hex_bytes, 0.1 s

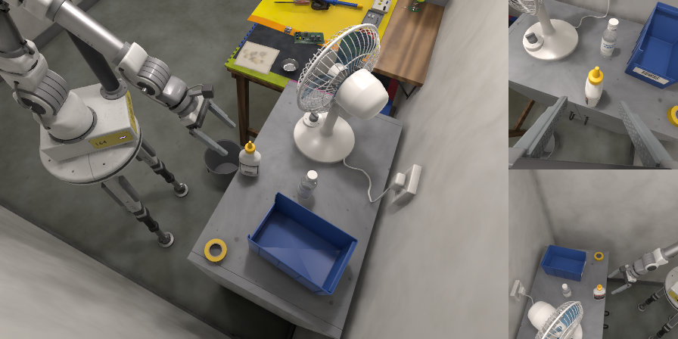R -68 640 418, 61 79 -13, -20 0 -98, 80. Camera 810, 1 89 45, 100 -1 0

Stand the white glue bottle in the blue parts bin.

80480788A800800800000
